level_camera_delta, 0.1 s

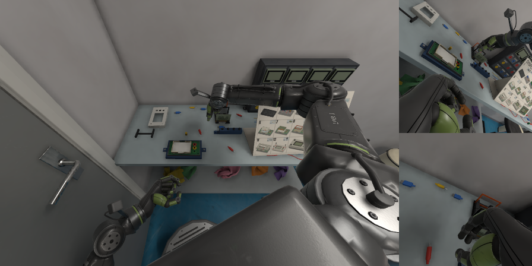R 50 490 530, -16 98 -7, 17 10 98, 15, tips 15 32 124, 23 62 125, 6 61 125, -10 40 67, -22 39 60. L -60 481 156, 97 19 15, 20 -25 -95, 10, tips 17 -29 106, 18 -65 108, 6 -43 74, -10 -40 66, -21 -39 60. Base. Head -25 49. Camera 596, 0 76 65, 100 0 0

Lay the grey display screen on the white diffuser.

R539498528507490492499t500501501i500500500m500499500r500500499l500500500 L500500500500500500501t500500500i500500500m500500500r500500500l500500500 B500500500 E501500
